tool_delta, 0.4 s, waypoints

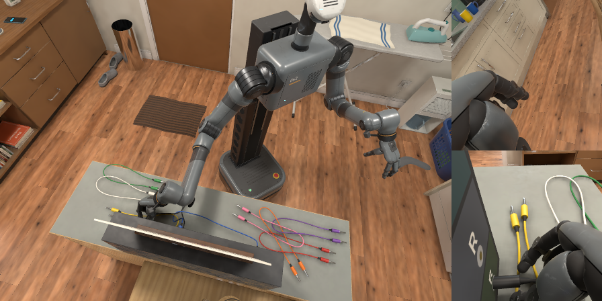R -288 1038 291, -15 84 -53, -79 22 57, 12, tips 17 26 124, 25 67 125, 6 44 74, -13 40 65. L 710 911 509, 0 100 0, -50 0 86, 96, tips 17 13 122, 29 -106 123, 6 -107 125, -18 -107 121. Base. Camera 1076, 4 85 52, 100 -5 0

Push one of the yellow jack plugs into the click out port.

R500501499500500500499t500500500i500498500m500500500r500500500 L501500500500500500500 B500500499
